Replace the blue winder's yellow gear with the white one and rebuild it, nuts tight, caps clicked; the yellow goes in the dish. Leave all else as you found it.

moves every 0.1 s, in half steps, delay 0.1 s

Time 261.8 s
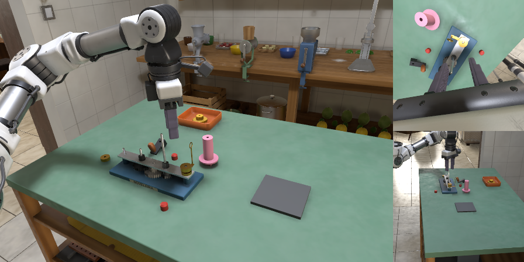C529 R478577390501600500529500404042e392542418

R410520552499448503500e397516489
R414534551500448500500e397520483
R416542550500450500500e393496465
R417546548500452500500e396490455
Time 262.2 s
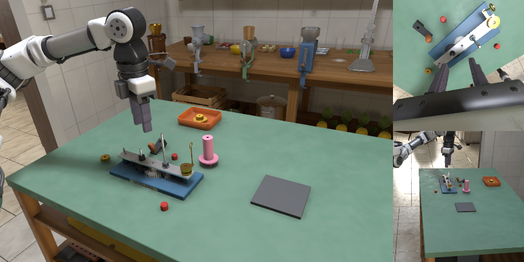C529 R460581401501600500563500422042e369544413

R417548548500452500500
R417550548501452502500
R419552547501452502500
R424558543500456500500
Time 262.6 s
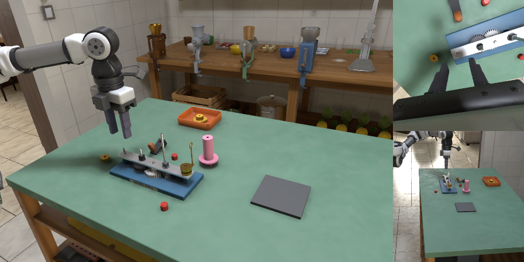C529 R442592412500600500586500449042e351547404

R431568541500460500500
R447570531500470500500
R469560519501482502500
R486540507501492502500
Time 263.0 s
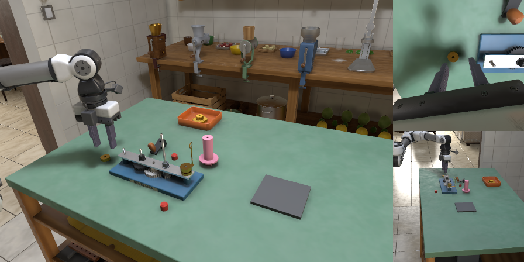C529 R430606419500600499596500473042e341554399

R496518501
hold
R500500500
hold
R500508500500500500496
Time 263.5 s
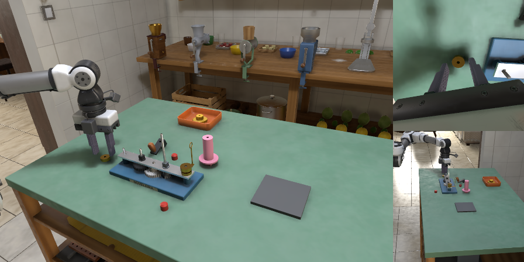C529 R429609420500600500597500475042e340554399

R500518500
R500526500
R500524500
R500518500
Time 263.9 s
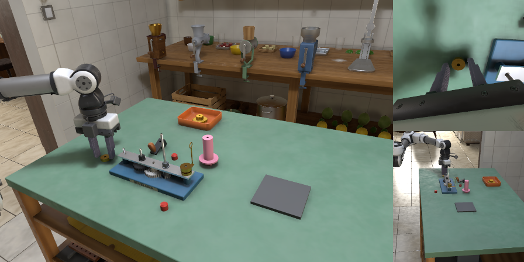C529 R429613420500600500597500475038e340556399

R500508500
hold
hold
R500500500502500499462
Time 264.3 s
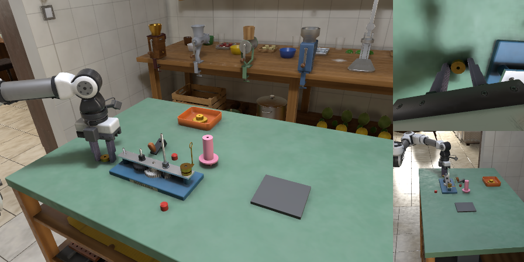C529 R429615420500600500597500475038e340557399

hold
hold
hold
hold
